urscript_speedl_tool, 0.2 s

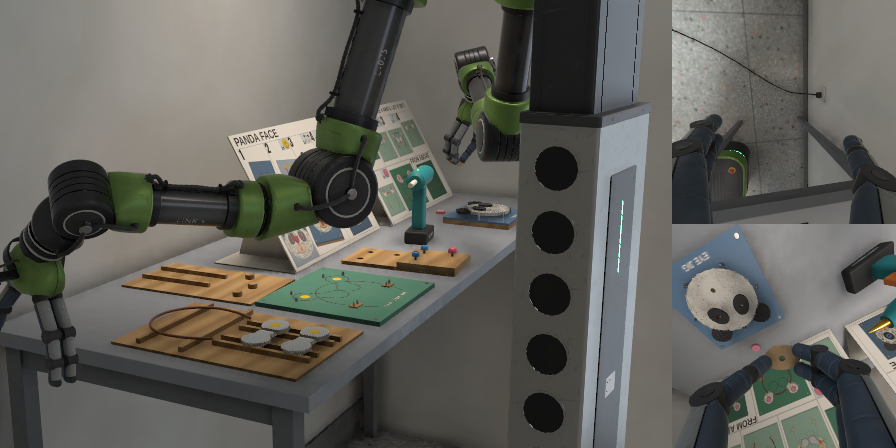R 295 330 2155, -30 95 11, -72 -15 -68, 22, tips 0 -22 145, 12 17 146, -12 17 146. L -405 428 1103, -17 99 -3, -81 -12 57, 126, tips 0 75 145, 12 -74 147, -12 -74 147. Base. Camera 495, 0 23 97, 100 0 0

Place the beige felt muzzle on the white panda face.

speedl(in_tool([0.102, -0.146, 0.068, 0.14, 0.46, -0.53]), a=5) # right
rq_move(241) # right
set_thumb([0.000, 0.000, 0.000]) # right
set_index([0.000, 0.000, 0.000]) # right
set_middle([0.000, 0.000, 0.000]) # right
speedl(in_tool([0.000, 0.000, 0.000, 0.00, 0.00, 0.00]), a=5) # left
rq_move(0) # left
set_thumb([0.000, 0.000, 0.000]) # left
set_index([0.000, 0.000, 0.000]) # left
set_middle([0.000, 0.000, 0.000]) # left
set_base([0.000, 0.000, 0.00])
